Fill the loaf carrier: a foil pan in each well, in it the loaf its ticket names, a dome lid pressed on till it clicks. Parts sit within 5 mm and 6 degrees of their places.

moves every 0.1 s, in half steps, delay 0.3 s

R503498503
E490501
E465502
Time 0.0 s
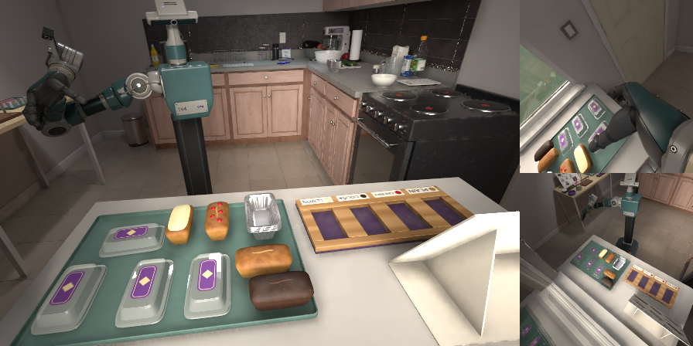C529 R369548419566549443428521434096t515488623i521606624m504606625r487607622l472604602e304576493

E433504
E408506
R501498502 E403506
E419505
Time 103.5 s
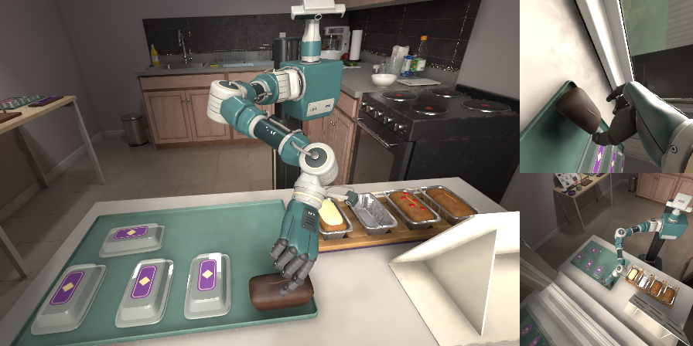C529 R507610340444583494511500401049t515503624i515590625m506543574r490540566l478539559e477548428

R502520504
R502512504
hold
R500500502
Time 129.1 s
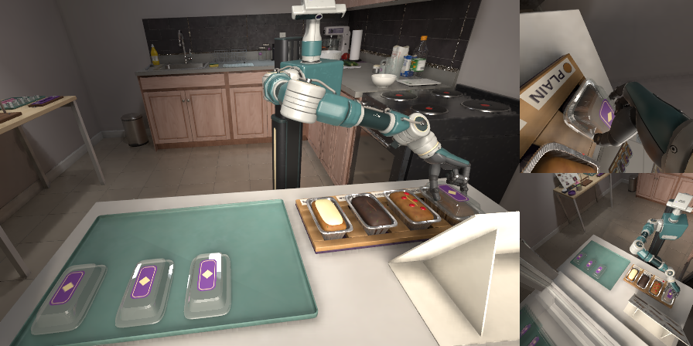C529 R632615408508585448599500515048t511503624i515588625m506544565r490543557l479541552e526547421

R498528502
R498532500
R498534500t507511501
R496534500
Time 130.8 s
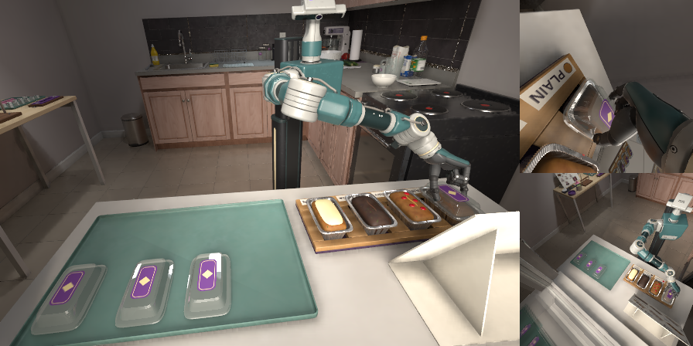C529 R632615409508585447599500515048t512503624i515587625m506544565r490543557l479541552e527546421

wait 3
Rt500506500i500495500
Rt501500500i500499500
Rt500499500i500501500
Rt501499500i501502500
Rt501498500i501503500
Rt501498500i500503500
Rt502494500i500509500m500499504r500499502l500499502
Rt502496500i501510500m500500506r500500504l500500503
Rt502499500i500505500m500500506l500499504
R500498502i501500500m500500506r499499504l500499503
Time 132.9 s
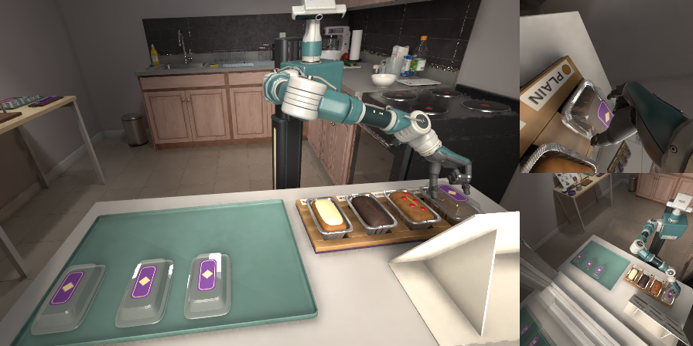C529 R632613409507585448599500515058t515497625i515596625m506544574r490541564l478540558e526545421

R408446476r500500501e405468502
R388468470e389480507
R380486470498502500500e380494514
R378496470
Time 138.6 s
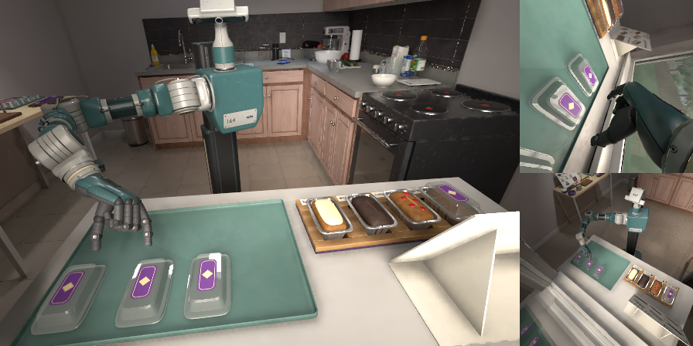C529 R429596348506583445599500510058t515497625i515596625m506544574r490541566l479539559e359557438

R506526502
R508538505
R510548505
R512552505
R512550505
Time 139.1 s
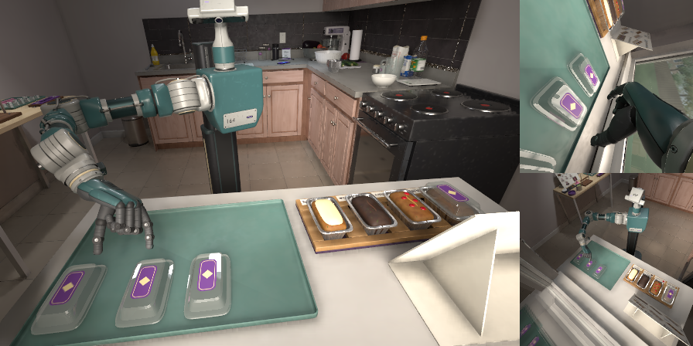C529 R430599348506583445599500510058t515497625i515596625m506544574r490541566l479539559e359557438

R510540505
R506526502
R504516502
hold
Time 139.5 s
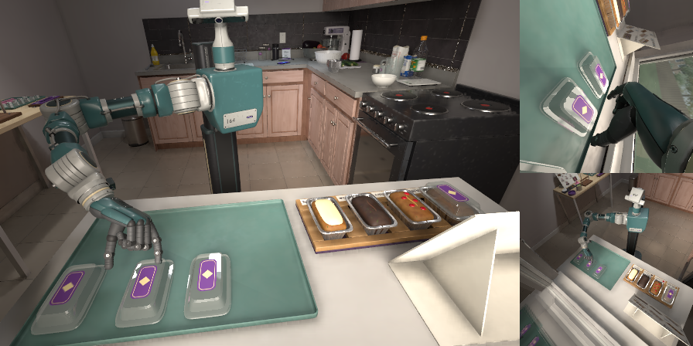C529 R432610349506583445599500510058t515497625i515596625m506544574r490541566l479539559e360557437

R502502504
hold
hold
hold
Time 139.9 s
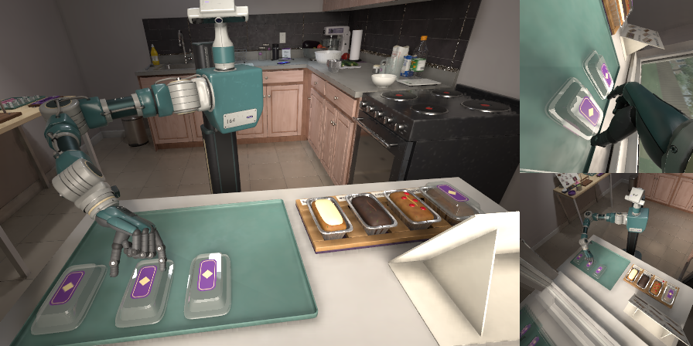C529 R433615349506583445599500510058t515497625i515596625m506544574r490541566l479539559e360557436

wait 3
R502498502
hold
hold
R502498504
Rt501501500i500498501
R502506504i500496501
R502514502t500506501i500491501m500500498r500500498l500500498
R504526502500498500500t500500499i500501500m500500501r500499500l500500501
R506534502t500503500i500498500m500500499r500500499l500500499
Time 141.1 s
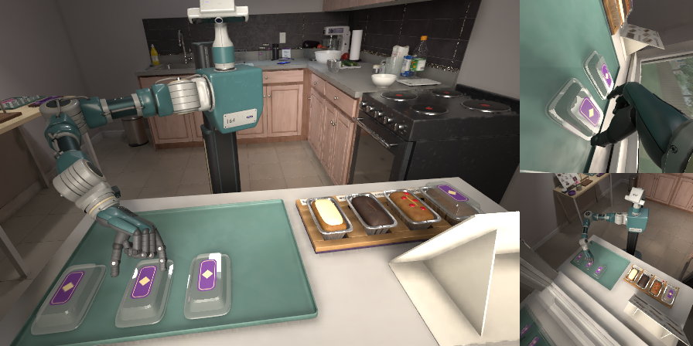C529 R433615349506583445599500510057t515497625i515595625m506544574r490541566l479539559e360557436

R506534504498498502500t500498499i500504499m500500501r500500501l500500501
R502530504t500501500i500498500
R502520502t500499500i500503500m500500501
R500510502i500502500
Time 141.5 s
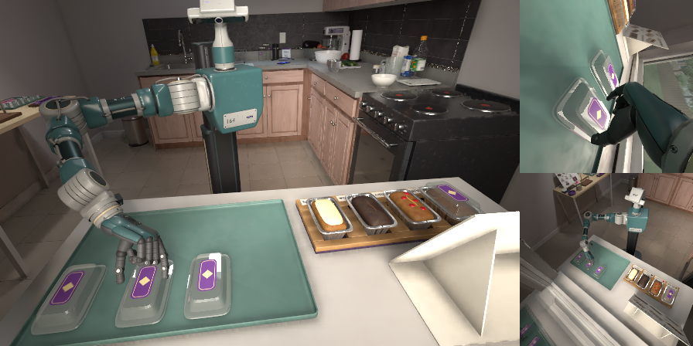C529 R434622349506583445599500511053t515500625i515592626m506544574r490540565l478539559e361557434

R502502504
R502500504
hold
hold
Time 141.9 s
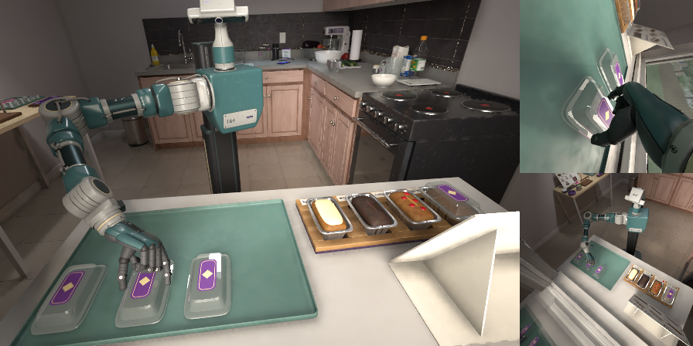C529 R434626349506583444599501512055t515499625i515594626m506544574r490540566l478539559e362557433

Rt500502500i500498500
Rt500508500i500492500
Rt500511500i500489500
Rt500511500i500489500
Rt500501500i500499500
Rt500504500i500495500m500500498r500500498l501500499
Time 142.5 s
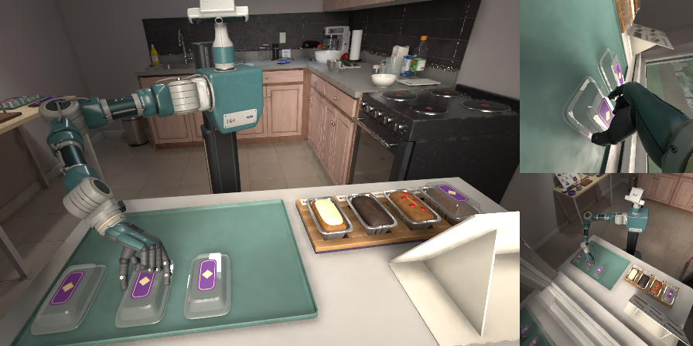C529 R434626349506583444599501512049t515503625i515590626m506544574r490540566l478539559e362557433

R502496502t500506500i500494500m500500497r500500497l501500497
R502488502t500508500i501492500
R500476504t500508500m500500497r500500497
R500460504t500508500i501492500m500500497r500500497l501500498
R502446504m500500497l501501498
R510428507m500500497r500500497l500501498
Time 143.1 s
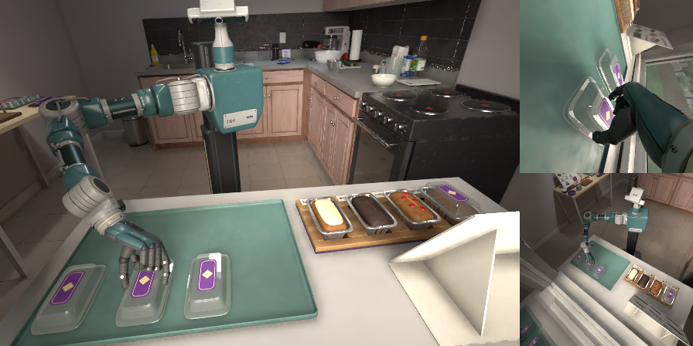C529 R434625349506583444599501512045t515505624i515587625m506544571r490540563l479539557e362557433

R521416511
R547412523i500493500m500500497r500501498l500501498
R572418535
R593440544
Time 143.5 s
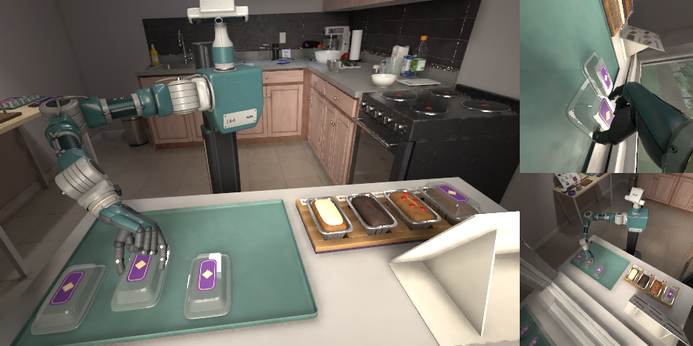C529 R435612349506583444599501512044t515506624i516587625m506544568r490540560l479540555e361557436

R607466549t501508500i500492500m500501499r500501499l500501499
R615484551502498498500
R617494552
R617498552e554462441
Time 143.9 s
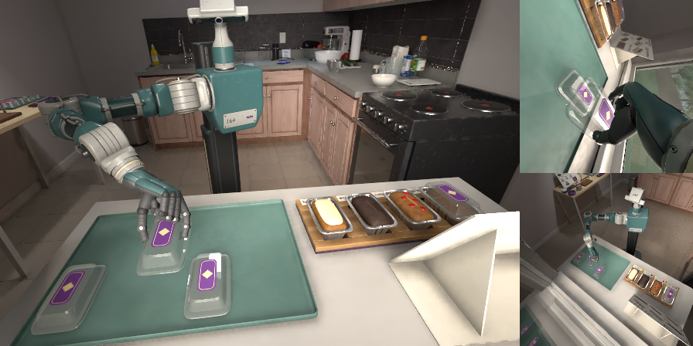C529 R451597357506583444599501512044t515506624i515586625m506544565r490541559l479541553e362555433

R617500554500500500500e564456436
R617496554
R617502556
R615500553
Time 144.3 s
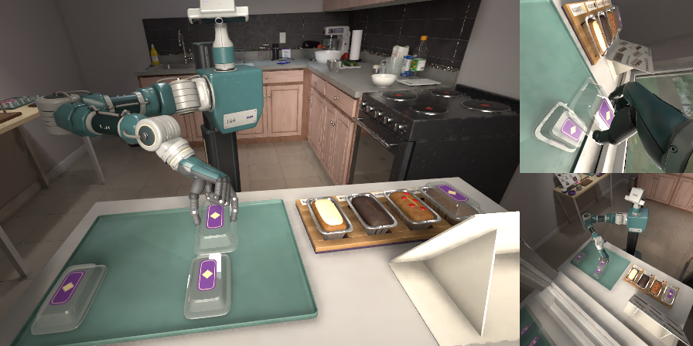C529 R476596367507583444599500512043t515507624i515585625m506545565r490542558l478542552e372550421

R615498553
R617498554e609478449
R617498552
R613498551498498500500
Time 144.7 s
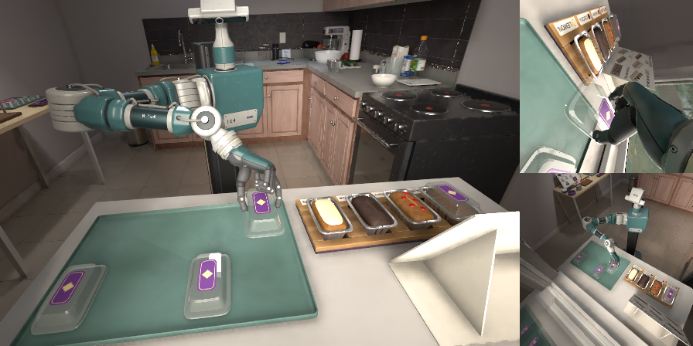C529 R501596378507583445599500512043t515507624i515585625m506545565r490542558l478542552e390543406

R607502549
R595504544
R582508539e589502492
R562512530e568506496
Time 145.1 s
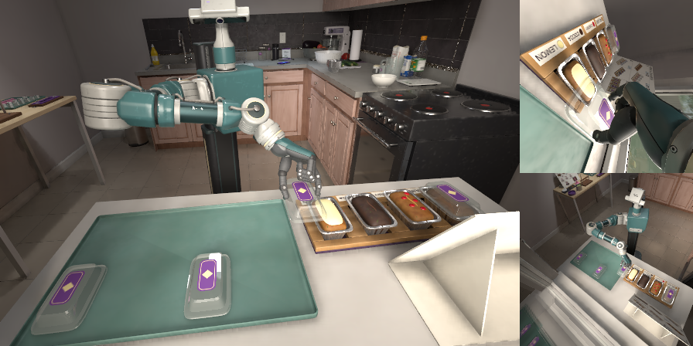C529 R526596389507583444599501513043t515507624i515585625m506545565r490542558l478542552e416539396

R545520523e550510499
R523522512
R508520505
R500512502
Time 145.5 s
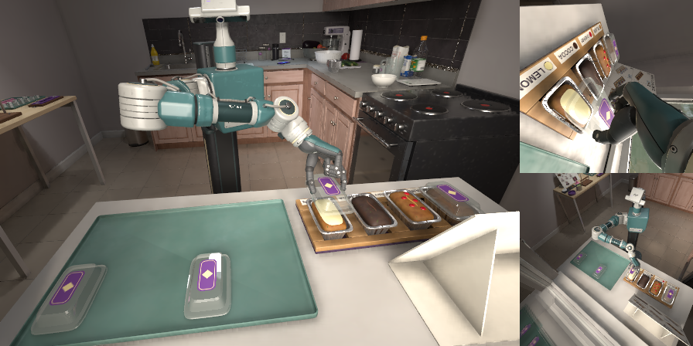C529 R542598396507583444599500513043t515507624i515585625m506545565r490542558l478542552e436540394

R500506502
hold
hold
hold
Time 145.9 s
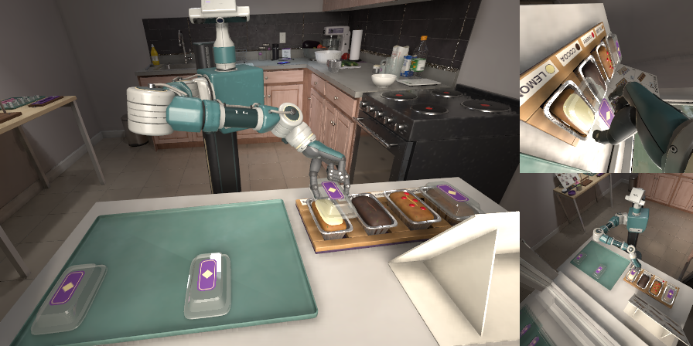C529 R544602397507583444599500513043t515507624i515585625m506545565r490542558l478542552e440542394

R500504504t499507500r499501499
R500512504
R498522504
R496530504
R496534504
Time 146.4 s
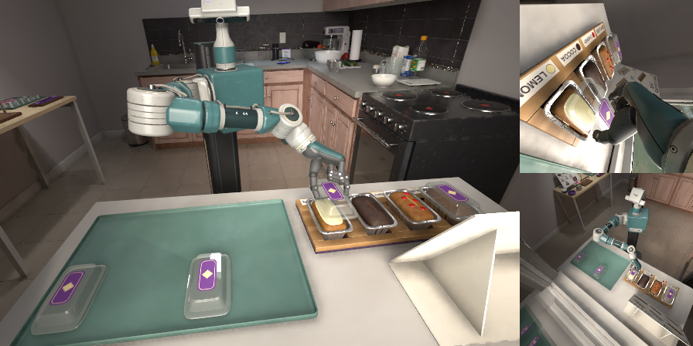C529 R544603397508583444599500513043t515507624i515585625m506545565r490542557l478542552e440543394

R498530502
R500524502
R502518502
R502514504
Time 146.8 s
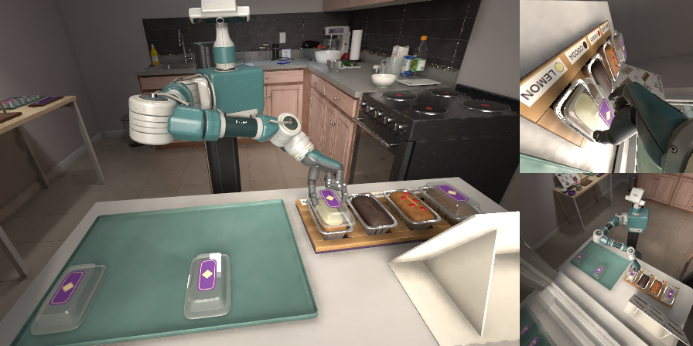C529 R543609397508583444599500513043t514507624i515585625m506545565r490542557l478542552e440547393

R500508504
R500508502
R500510502
R500514502t502509500
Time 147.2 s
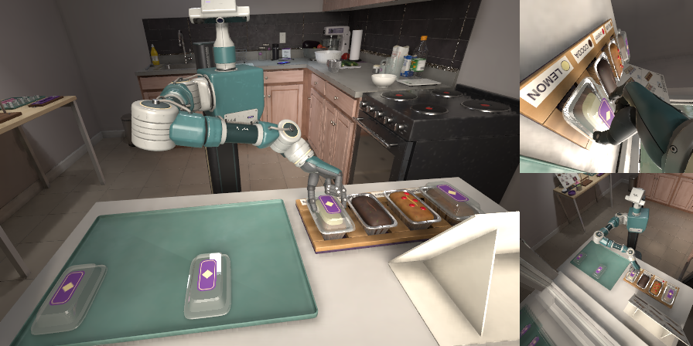C529 R543613397508583444599500513045t514506624i515587625m506545565r490542557l478542552e440550393

R502516502
R500522502
R498528502
R498534502t505511501
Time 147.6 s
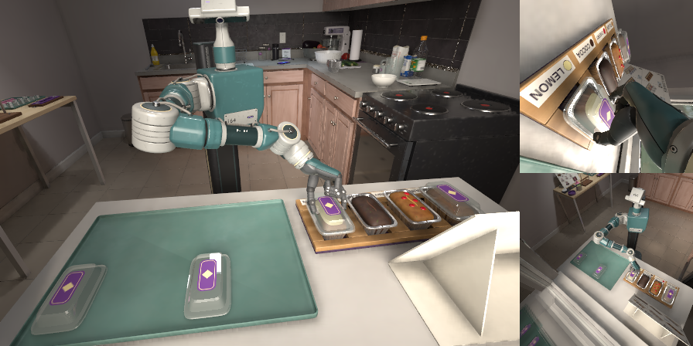C529 R543614397508582444599499513047t513504624i514587625m506545565r490542557l478542552e440551393

R498536500t505511501
R498538500e500512498
R496540498
R496540498
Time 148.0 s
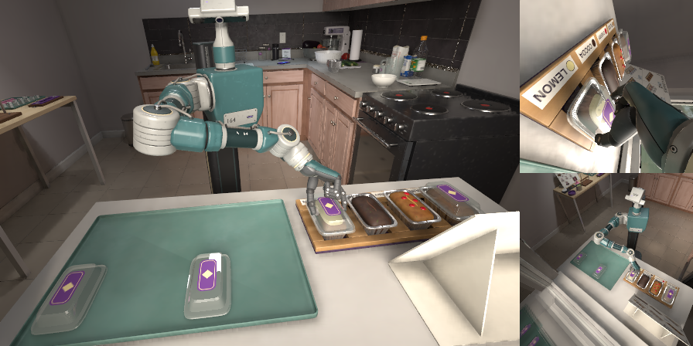C529 R544616398509582443599499513048t509503623i512588625m506545565r490542557l478542552e441553393

hold
hold
R498526498
R498514496
R500504496
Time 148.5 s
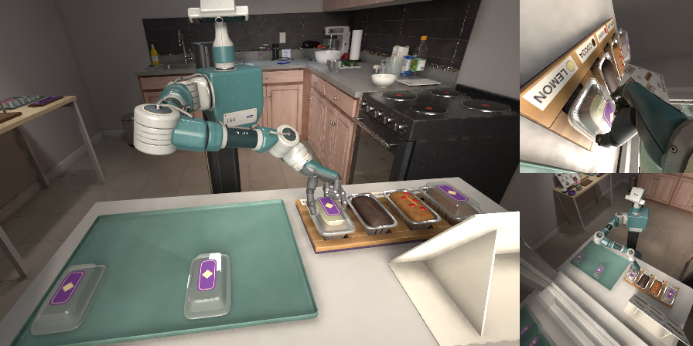C529 R543616398509581442599498512048t508503623i512588625m506545565r490542557l478542552e441553393

R500496498
R504496500
R506498504t501511500
R506500506
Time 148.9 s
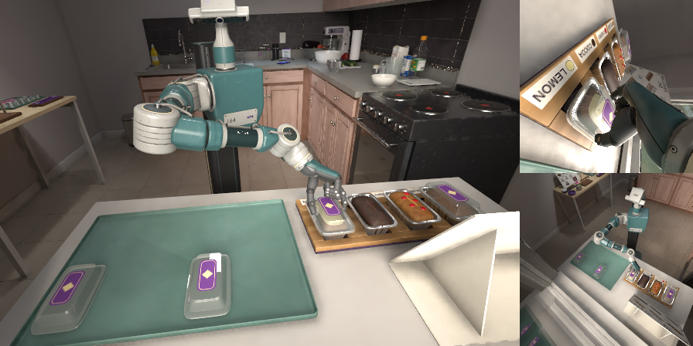C529 R544616398508582444599499513048t511503624i513588625m506545565r490542557l478542552e441552393

R506500506
R504500504
hold
hold
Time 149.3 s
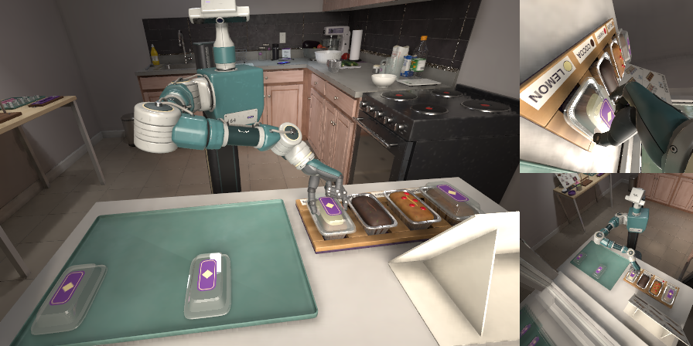C529 R544615398508583444599500513048t512503624i514588625m506545565r490542557l478542552e442551393

Rt500506500i500495500
Rt500499500i500499500
Ri500501500
Rt500499500i500502500
Rt500498500i500503500
Rt500498500i500503500
Rt502494500i501507500m500499504r500500502l500499502
Rt502496500m500500506r500500504l500498505
Rt503498500m500500506r500499504
Rm500500505l500500503
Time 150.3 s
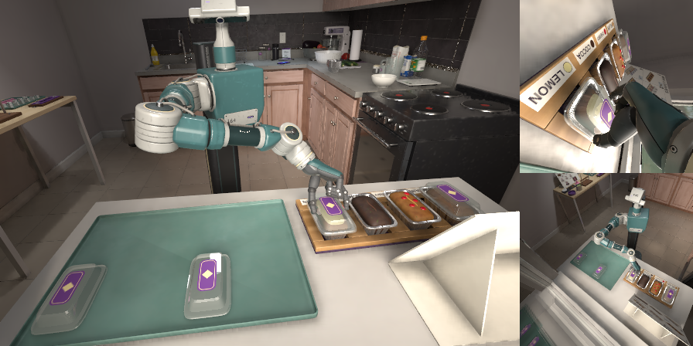C529 R545615398508583444599500513053t512500624i514591625m506545565r490542557l478542552e442552393

Rt501501501m500499504r500500502l501500502
Rr500500502
R502492502
R502482502r500500502l500500501
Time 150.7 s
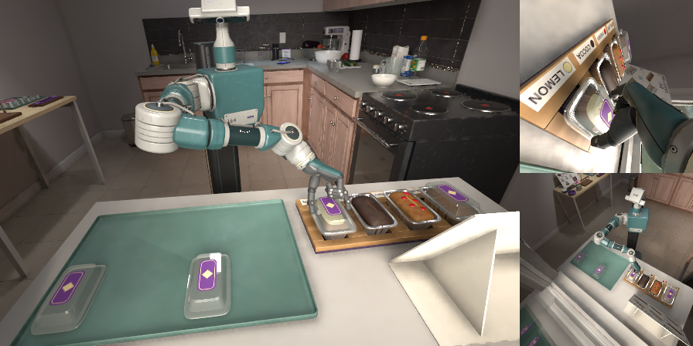C529 R545615398508583444599500513059t515497624i515597625m506544571r490542561l478540557e442551393

R500464504
R498446504l500499501
R480434497r500499501e470454502
R449434485e438450504
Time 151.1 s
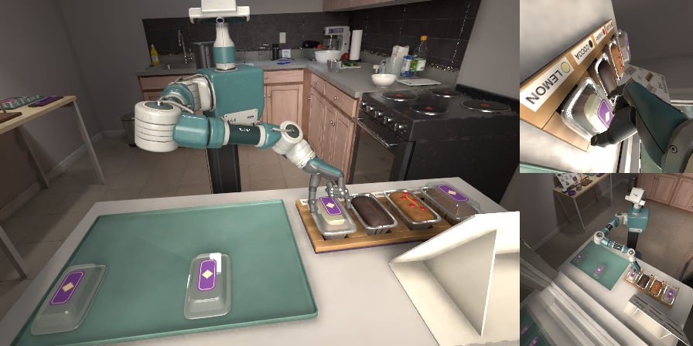C529 R545613398508583444599500513058t515497625i515597625m506543574r490542563l479540558e442550393

R417446475r500499501e407462508
R398466467r500499501
R388484465
R386494463
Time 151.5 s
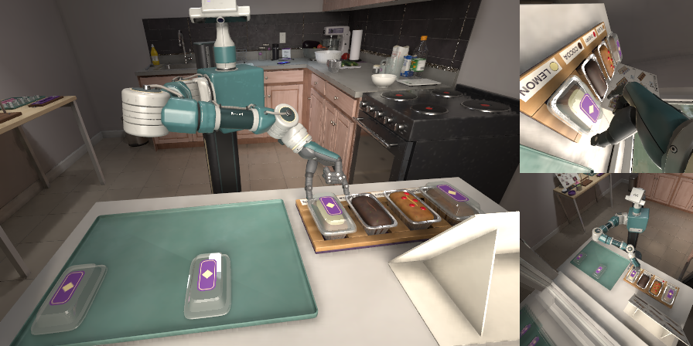C529 R540601396508583444599500513058t515497625i515597625m506543574r490541565l478539559e435542394

R386498463e375506542
R386500465
R386500465502502502500
R386500463
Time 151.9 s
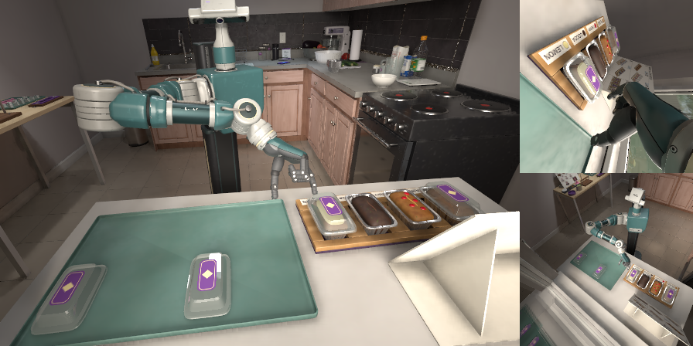C529 R516596388508583444599500513058t515497625i515597625m506543574r490540566l478539559e408541398

R386500463500502500500
R386500465
R386498465
R386498463
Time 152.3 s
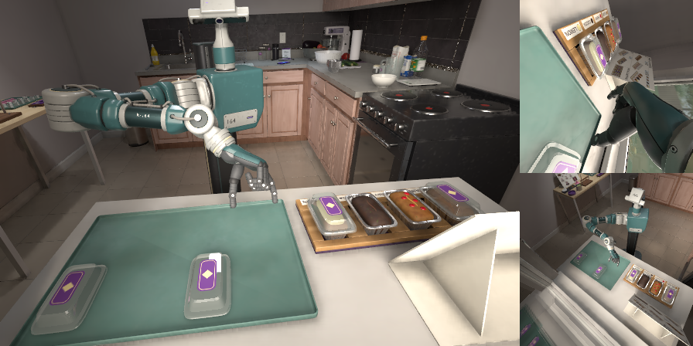C529 R491596379507583445599500513058t515497625i515597625m506543574r490540566l478539559e383545411

R386500463
R386500463
R386500463
R386500463
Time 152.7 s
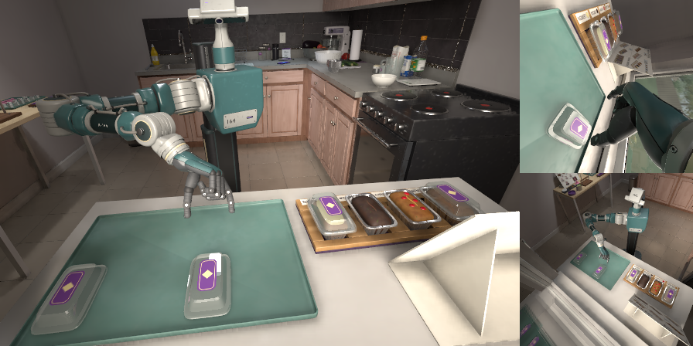C529 R466596371507583445599500512058t515497625i515597625m506543574r490540566l478539559e365553428

R384500463e481528547
R384498463500502500500
R386498463
R386504465
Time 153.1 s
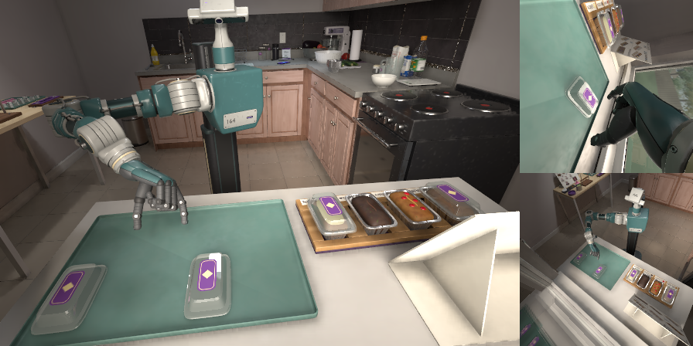C529 R441596362507583445599500512058t515497625i515597625m506543574r490540566l478539559e357559442

R390512465
R396524465e502508498
R412538470498502502500
R435550478
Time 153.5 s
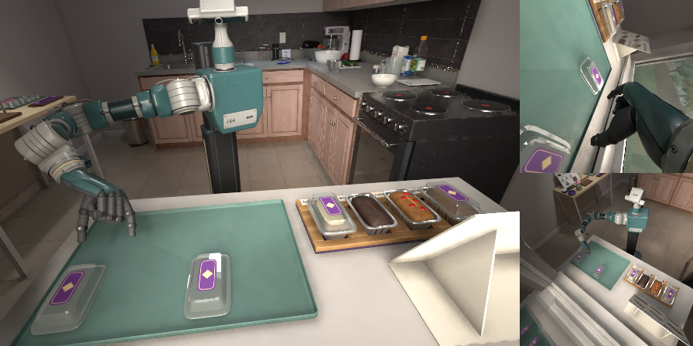C529 R415596354507583445599499511058t515497625i515597625m506543574r490540566l478539559e355563449

R459558487
R482554495
R496544500
R500530502
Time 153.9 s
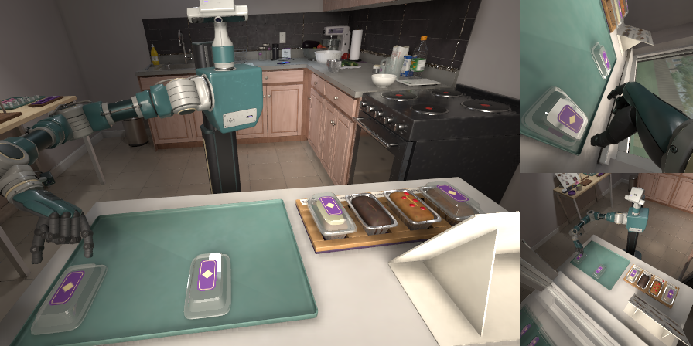C529 R396604347506583444599500511058t515497625i515597625m506543574r490540566l478539559e355564448

R502516504
R502506504
hold
hold
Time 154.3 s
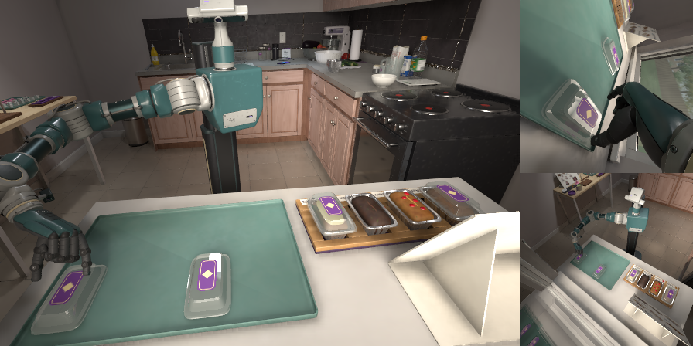C529 R393614346506583444599500511058t515497625i515597625m506543574r490540566l478539559e355563447

R502498502
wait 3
R500506502i500497501
R500514502t500505501i500492501m500500499r500500499l501500499
R500526502500498500500t500501500i500498500m500500501r500500501l501500500
R500534502t500502500i500498500m500501500r500501500
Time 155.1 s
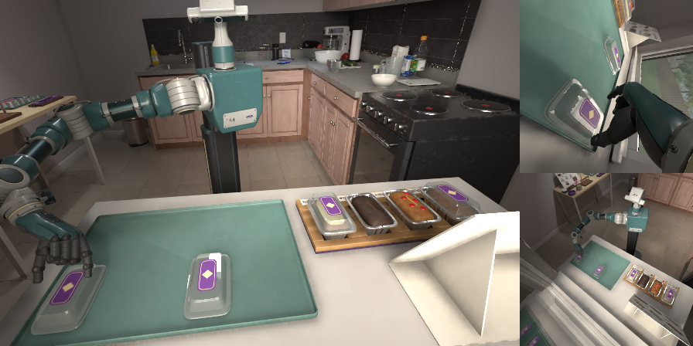C529 R393615346506583444599500511058t515497625i515597625m506543574r490540566l478539559e355563447

R500534502t500506500i500495500m500500498r500501498l500501499
R500528504t500500499i500502500m500501500r500500501l500500501
R502518504m500500501r500500501l500500501
R502510502
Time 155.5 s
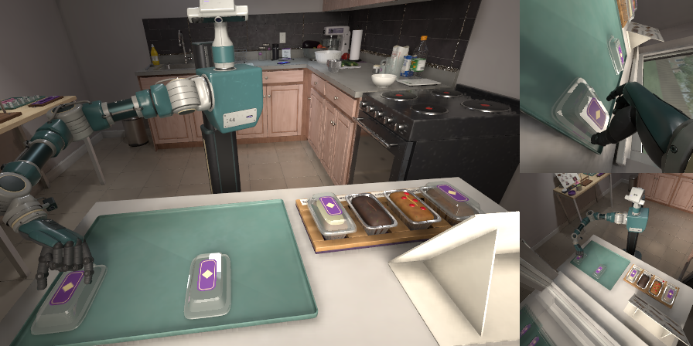C529 R393621346506583445599500511054t515499625i515593626m506543574r490540566l479539559e356563446

Rt500498500
hold
hold
R502498504t500508500i500495500
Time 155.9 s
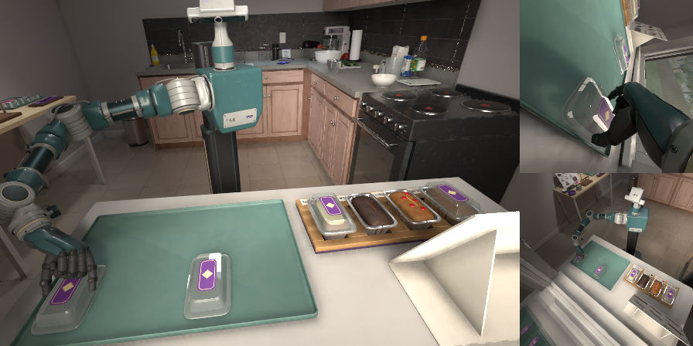C529 R393626346506583445599500512054t515500624i515594626m506544574r490540566l479539560e356562445

Rt500513500i500489500
Rt500512500i500489500
Rt500501500i500501500
Rt500504500i500496500m500500499r500500499l500500499
Rt501507500i501494500m500500497r500500497l501500497
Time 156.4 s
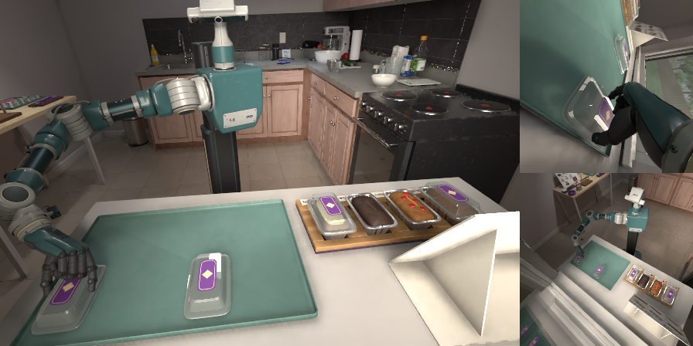C529 R393626346506583444599500512048t515505624i515590626m506544574r490541566l479539560e356562445

R502492504
R500482504t501509500i501492500m500500497r500500497
R500468504t500509500m500500497r500500497l501500497
R502452504i500492500m500500497
R508436505m500500497r500500497
R514420507m500500497r500500497l500501498e498506506
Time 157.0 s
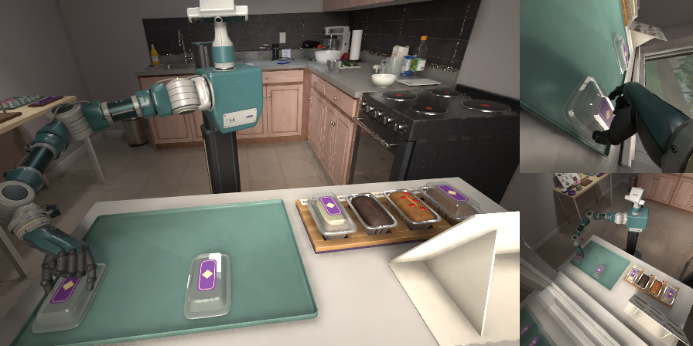C529 R393625346506583444599500511045t515506624i516589625m506544572r490540563l479539557e356563445

R533414514e498506506
R563414522m500500497r500501498e498502506
R590430530502498500500l500501499e500496498
R606454535e503494492
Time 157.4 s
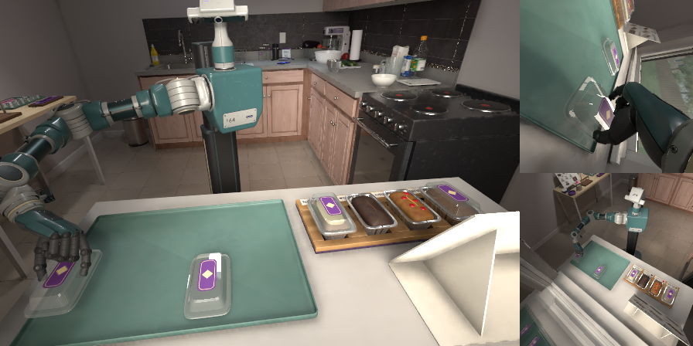C529 R394612346506583444599500511044t515507624i515588625m506544568r490540560l479539554e355563448

R616476535e503490490
R620490538m500501499r499501499e505490484
R622496540
R622498540
